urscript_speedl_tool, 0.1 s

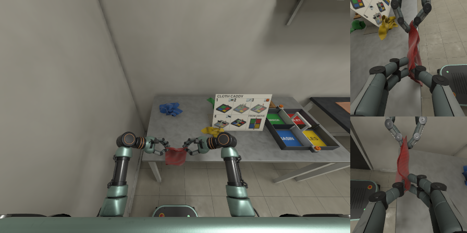R 65 629 311, -73 66 18, 0 -26 97, 0, tips 0 -7 146, 12 6 148, -12 5 147. L -52 629 312, 74 65 17, -1 26 -96, 0, tips 0 10 147, 12 -8 148, -12 -4 147. Base. Head 0 49. Camera 1610, 0 75 66, 100 0 0

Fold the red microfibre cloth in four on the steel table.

speedl(in_tool([-0.047, 0.106, 0.049, -0.13, 0.02, -0.15]), a=5) # right
rq_move(255) # right
set_thumb([0.000, 0.000, 0.000]) # right
set_index([0.000, 0.000, 0.000]) # right
set_middle([0.000, 0.000, 0.000]) # right
speedl(in_tool([-0.050, -0.092, 0.044, 0.11, 0.01, 0.13]), a=5) # left
rq_move(255) # left
set_thumb([0.000, 0.000, 0.000]) # left
set_index([0.000, 0.000, 0.000]) # left
set_middle([0.000, 0.000, 0.000]) # left
set_base([0.000, 0.000, 0.00])
set_head([0.00, 0.00])
